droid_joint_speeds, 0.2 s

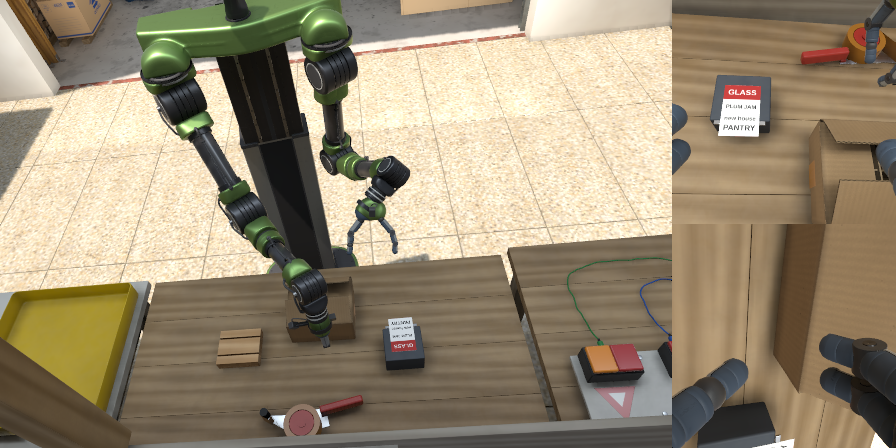R joints -25 37 61 -7 -78 -156, 618 41 982, -32 1 -95, -95 -4 32, 44, tips 0 -31 145, 12 30 147, -12 30 147. L joints 25 -12 134 62 -104 61, 471 232 1112, 71 -16 -68, -22 -98 1, 116, tips 0 67 145, 12 -66 147, -12 -66 146. Torso joints 744. Base. Camera 1327 104 2273, -65 3 -76, 18 98 -12

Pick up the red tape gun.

[0.00, 0.00, 0.00, 0.00, 0.00, 0.00, 0.65, 0.000, 0.000, 0.000, 0.000, 0.000, 0.000, 0.000, 0.000, 0.000, 0.00, 0.00, 0.00, 0.00, 0.00, 0.00, 0.08, 0.000, 0.000, 0.000, 0.000, 0.000, 0.000, 0.000, 0.000, 0.000, 0.000, 0.000, 0.000, 0.00]
